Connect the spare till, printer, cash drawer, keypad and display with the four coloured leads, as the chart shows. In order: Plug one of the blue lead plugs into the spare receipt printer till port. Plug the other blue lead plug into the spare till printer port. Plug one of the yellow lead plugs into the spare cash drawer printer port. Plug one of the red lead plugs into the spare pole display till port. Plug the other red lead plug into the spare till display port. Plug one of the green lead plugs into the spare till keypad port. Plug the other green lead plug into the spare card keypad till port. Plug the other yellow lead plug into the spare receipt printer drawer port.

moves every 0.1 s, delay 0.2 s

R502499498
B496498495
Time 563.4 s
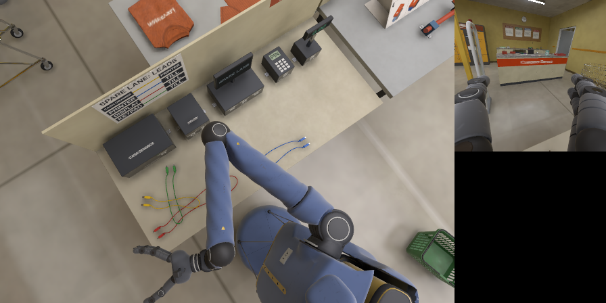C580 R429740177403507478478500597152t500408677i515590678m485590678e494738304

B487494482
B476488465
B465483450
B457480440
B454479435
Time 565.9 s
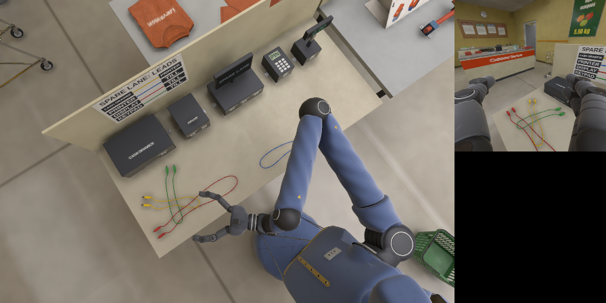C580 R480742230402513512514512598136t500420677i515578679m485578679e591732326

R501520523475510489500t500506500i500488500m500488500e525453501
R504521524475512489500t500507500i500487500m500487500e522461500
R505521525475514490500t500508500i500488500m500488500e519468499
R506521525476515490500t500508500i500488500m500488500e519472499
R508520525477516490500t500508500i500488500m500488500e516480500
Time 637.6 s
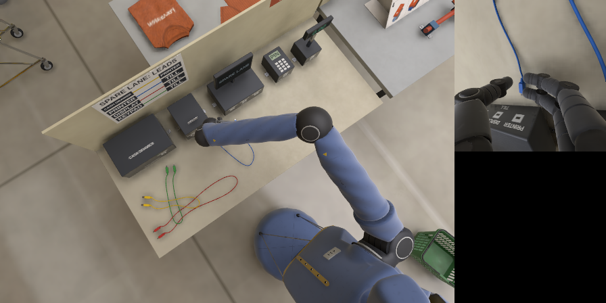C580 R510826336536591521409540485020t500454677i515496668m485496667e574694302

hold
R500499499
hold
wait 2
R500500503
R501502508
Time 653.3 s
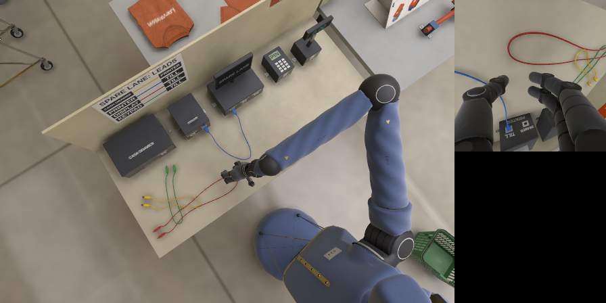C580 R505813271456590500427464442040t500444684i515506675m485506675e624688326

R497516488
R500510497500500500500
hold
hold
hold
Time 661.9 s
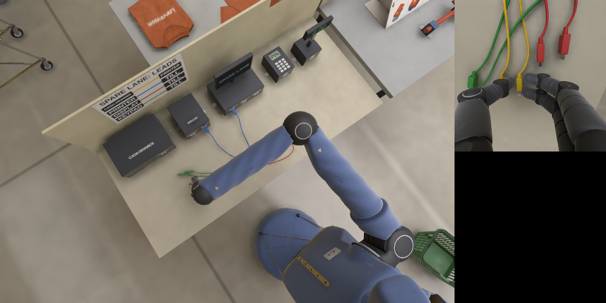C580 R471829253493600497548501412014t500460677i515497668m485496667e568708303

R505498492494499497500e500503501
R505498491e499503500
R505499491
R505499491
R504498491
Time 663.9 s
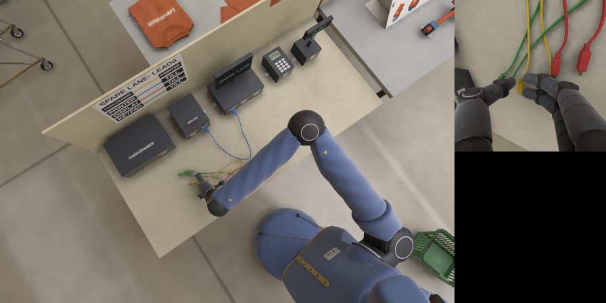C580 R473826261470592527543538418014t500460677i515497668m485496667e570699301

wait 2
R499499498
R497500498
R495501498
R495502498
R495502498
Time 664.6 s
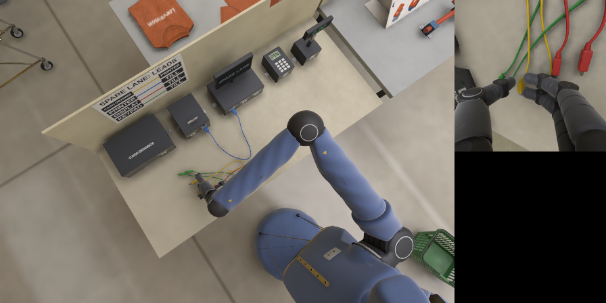C580 R472826261470591528543539418014t500460677i515497668m485496667e570700301

R495501497
R495501497501501500500
R495502498
R495502498
R496501499
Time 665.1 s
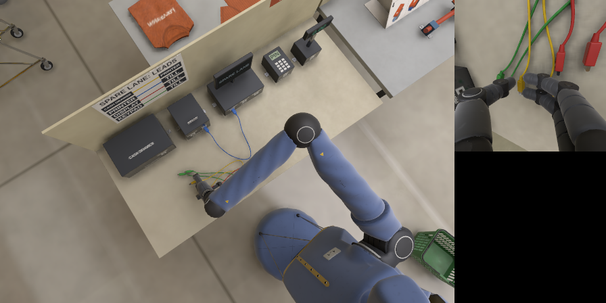C580 R469828260470591529542539418014t500460677i515497668m485496667e567701299

R497501499500501501500
R498502499
R498502499
R499501499
R499502499
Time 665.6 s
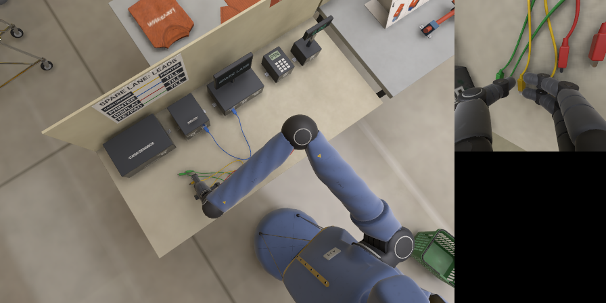C580 R467829260470591529541539418014t500460677i515497668m485496667e566703298

R499503500
R499504501
R499504501i500499499
R500499499i500499498
Ri500498498m500502501
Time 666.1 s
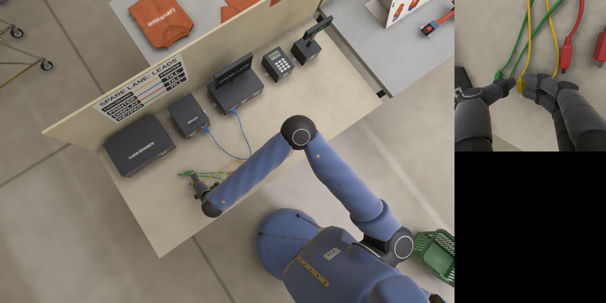C580 R466831261470591529541539418013t500460677i515495667m485496667e565704298

Ri500498498
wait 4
R500500499
R500501500500501500500m500500501
R500502500
R500503500
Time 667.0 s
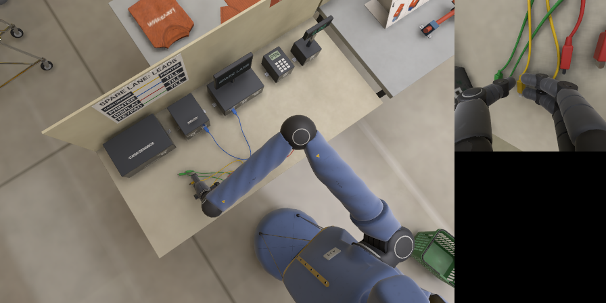C580 R466831261470591529541539418012t500460677i515493665m485496667e565704299

R500503500m500502502
R500499499m500504502
R501498498m500506502
Rm500507501
Rm500504500
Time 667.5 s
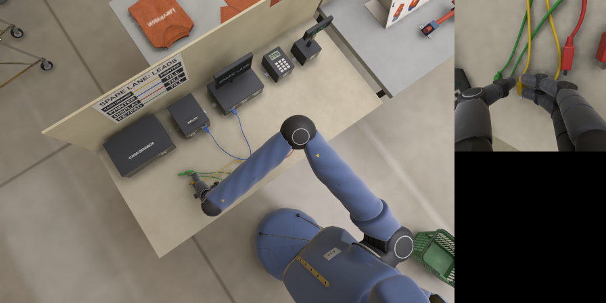C580 R466832261471591528540539417011t500460677i515492664m485495668e565705299

Rm500502499
Rm500498499
Rm500496499
R500498499m500494499
R500489499m500496500
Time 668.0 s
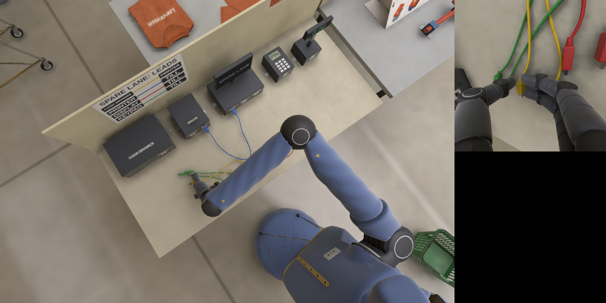C580 R467832261470591529540539417013t500460677i515492664m485498667e565705299

R501480499m500500501
R507481498
R513487497
R514496497500499499500
R512503498m500501500
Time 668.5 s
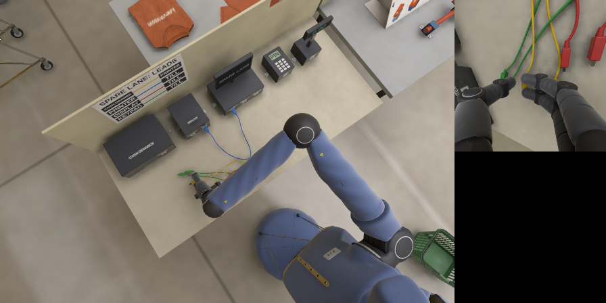C580 R469825261470591529540539417011t500460677i515492664m485495667e567701299

R507504498
hold
hold
R507498498
R513498498
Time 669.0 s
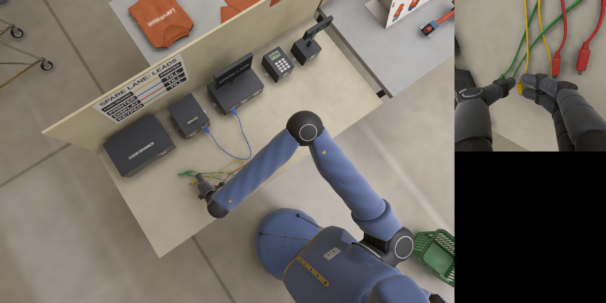C580 R473826260471591529541539418012t500460677i515492664m485496667e570701301

R510498498
hold
R500500498
hold
R500499499
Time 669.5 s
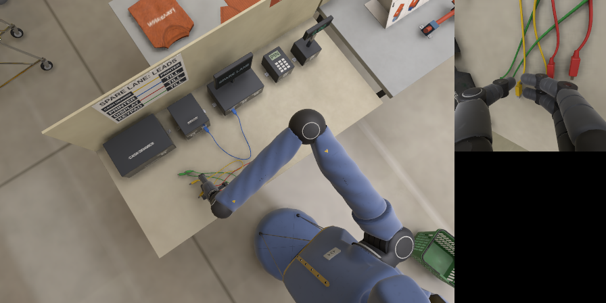C580 R476826260470591529541539418012t500460677i515492664m485496667e571700302

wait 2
R498500498
R495500498
R494500497
R494500497
R495500498501500501500
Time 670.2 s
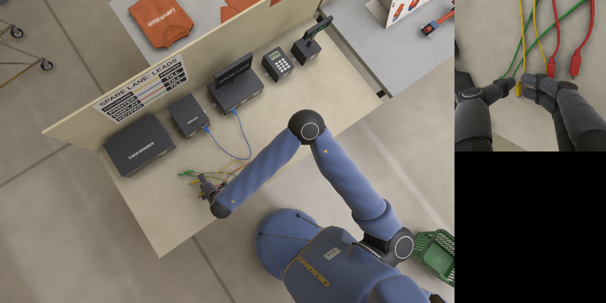C580 R475826260471591529541539418012t500460677i515492664m485496667e571700302

R495500498e497500497
R495500498
R495500498500500500500
R495500498
R494500497
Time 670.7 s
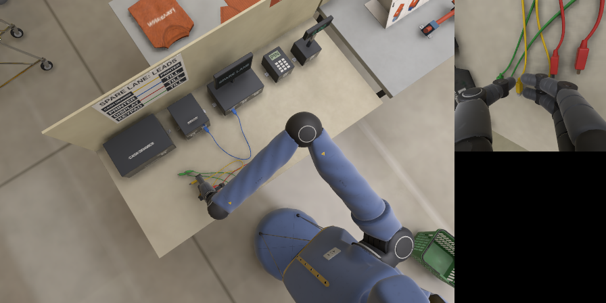C580 R472827259470591529541540418012t500460677i515492664m485496667e568700300

R494500497
R495500497
R495500498
R495500498
R495501498
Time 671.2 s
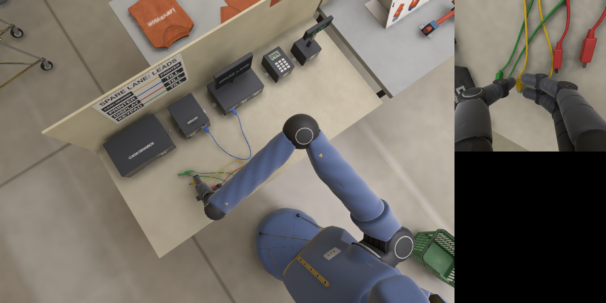C580 R469828259470591529541540418012t500460677i515492664m485496667e566702298

R495501498
R495501498
R496500498
R496500498
R496501498
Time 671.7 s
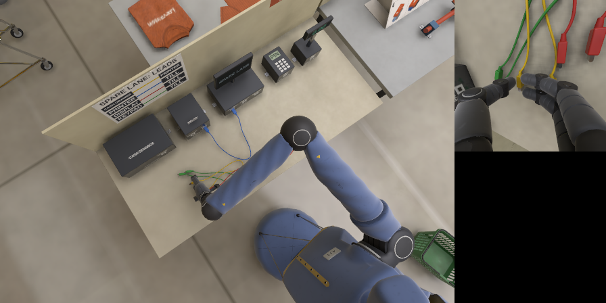C580 R466828258470591529541540418012t500460677i515492664m485496667e565703297

R497501498
R497500498
R497500499
R498500499500501500500
R499500499
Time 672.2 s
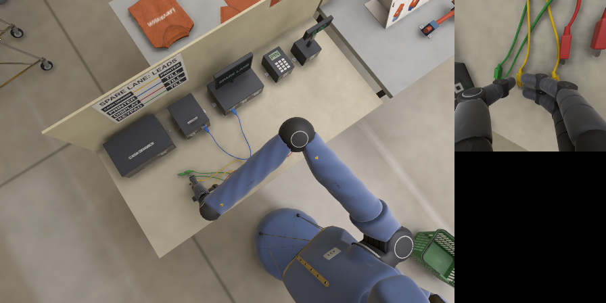C580 R464829258470591529541540418012t500460677i515492664m485496667e563704296

R499500499
R499500499
R499500499
R499502500
R499503500
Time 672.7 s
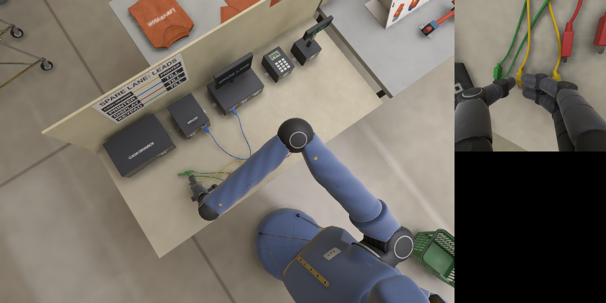C580 R464830258470591529540539417012t500460677i515492664m485496667e563704296

R499503501
R500503501
R502503501
R500499499
R499499498
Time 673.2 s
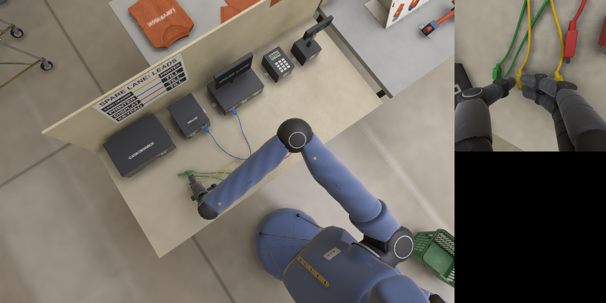C580 R463831259471591529540539417011t500460677i515491663m485496667e562706296

hold
hold
hold
hold
R500500498t500490500i500504504
Ri500507506
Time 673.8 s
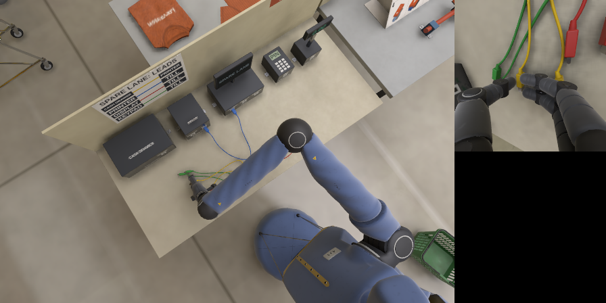C580 R463831259471591529540539417011t500460677i515491664m485496667e562706296

Ri500508507
Ri500510507
R500500499i500510506
Ri500508503
Ri500504500
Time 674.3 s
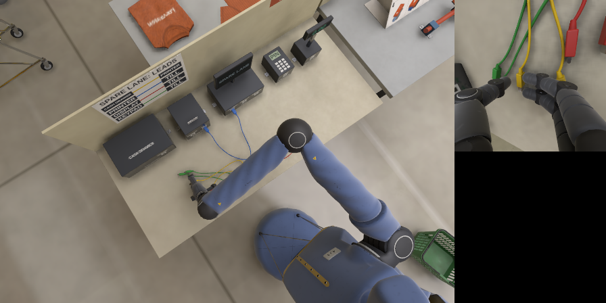C580 R463831259471591529540539417023t500450677i515496670m485496667e562706296

Ri500500497
Ri500495495
Ri500491493
Ri500488492
Ri500495498
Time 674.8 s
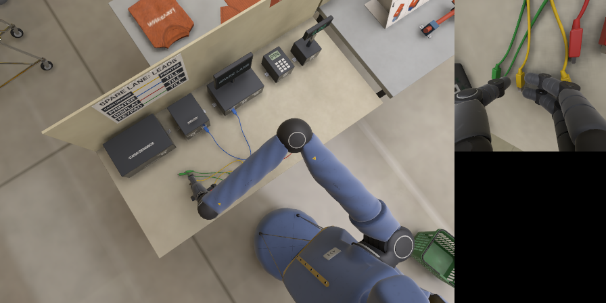C580 R463832259471591529540539417024t500450677i515498668m485496667e562706296

Ri500502502
R501497500i500506504
R503496501i500505503
R506496503
R508497504500499501500
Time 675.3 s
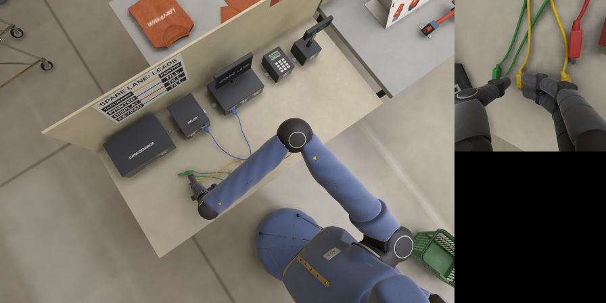C580 R463831259470591529540539417022t500450677i515494666m485496667e563706296

R507500503
R504503501
R502503497
R503501494
R504500492
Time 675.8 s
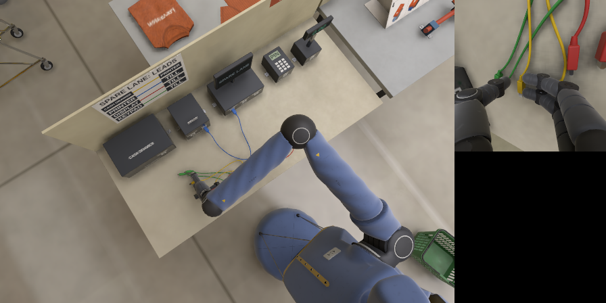C580 R466832261469591529540540418023t500450677i515495667m485496667e566706299

R504500493
R502499496
R499498500i500501501
R497498504i500502501
R496499506i500501501
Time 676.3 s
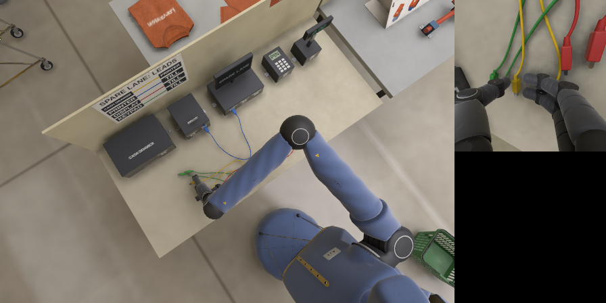C580 R468832258469591529540540418023t500450677i515495667m485496667e565706299

R497500505
R498501502
R499502500
R500502499i500499499
hold
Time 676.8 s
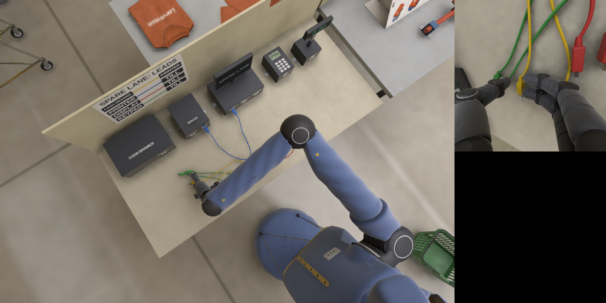C580 R466833261469591529540540418024t500450677i515496668m485496667e566706300

hold
Ri500502501
Ri500503502
Ri500504503
R500501499i500505503
R500502499i500506503
Ri500506503
Ri500507504
hold
Ri500507504
Rt500512500i500504502
Rt500515502i500502501
Rt500515502i500496495
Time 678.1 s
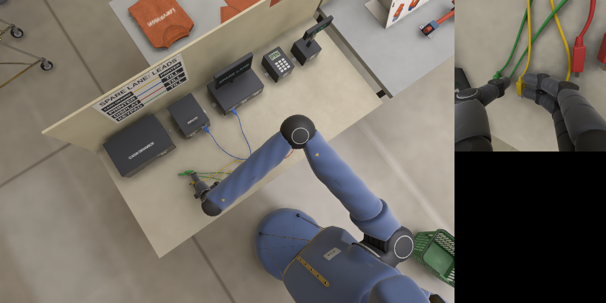C580 R466833261470591529541539418023t500450677i515496667m485496667e565707300

Rt500515501i500495494
Rt500517499i500494493
Rt500519498i500494494
Rt500521496m500498499
Rt500521495i500493496m500496498
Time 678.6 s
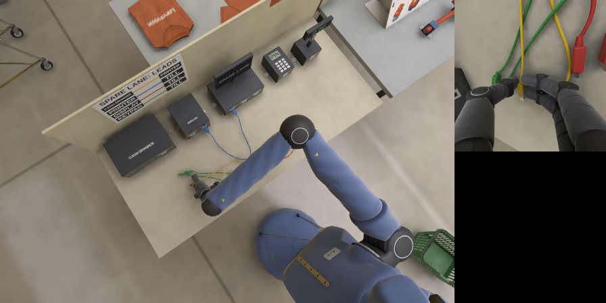C580 R466833261470591529540540418004t500469680i515493662m485498668e565707300

Ri500491497m500494497
Ri500490497m500491495
Ri500490498m500489494
hold
hold
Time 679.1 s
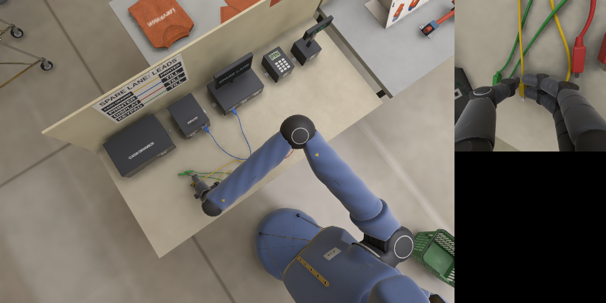C580 R466833261469591529540540418003t500470680i515494665m485498668e565707300

hold
R501492499
R503481500e506489501
R506470501498500502500i500499496m500498498e518481509
R511462501496499505500i500501496m500496497
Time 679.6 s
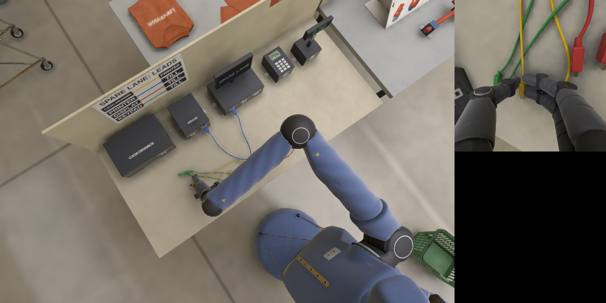C580 R467831261469591529540540418002t500471680i515494667m485498668e566706300

R518455504494499509500i500501497m500494496
R523449507491499512500i500496495m500489494e561483539
R524450507490498514500i500490492m500486492e569483539
R524452506489497514500i500489494e572492539
R523455505489497514500e574505540
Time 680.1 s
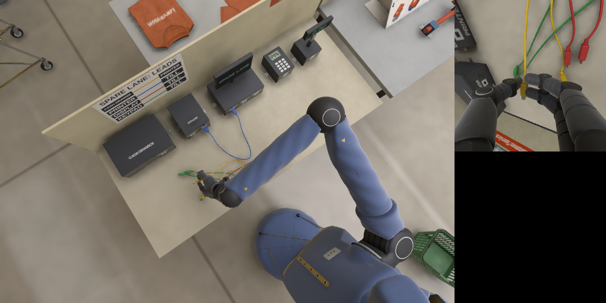C580 R475808264455587519536537414003t500474680i515498665m485501669e586695311

R523458506489498515500e574515538
R522459506488498516500i500493498m500495498e576521536
R522458505488497516500i500490496m500492496
R522459505488497516500i500488495m500488495
R522459505488497516500i500487493m500486493
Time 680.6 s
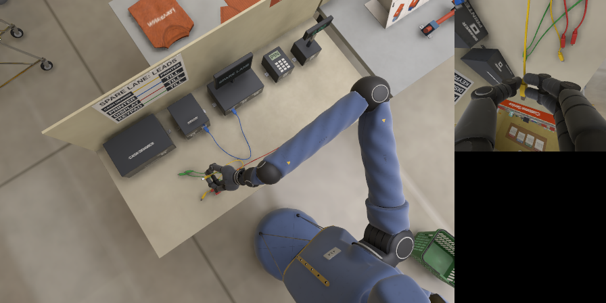C580 R487784267432573501530529409003t500473680i515497666m485500669e624695329

R522456506487497517500i500486490m500486492e574537518
R522455506486497518500i500485489m500485490e575539514
R523451506486497520500e573541509
R525446506486496521500e572542505
R525443506486496520500e565538501
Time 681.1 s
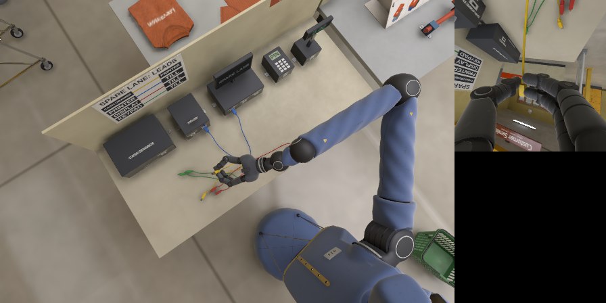C580 R499760270413547484526516405002t500472680i515495666m485498669e662711340

R523442505486497519500e555532498
R520444505488497516500e544524496
R518447504491497513500e535516495
R517448503494498510500e528507494
R516447503496499506500e523497493
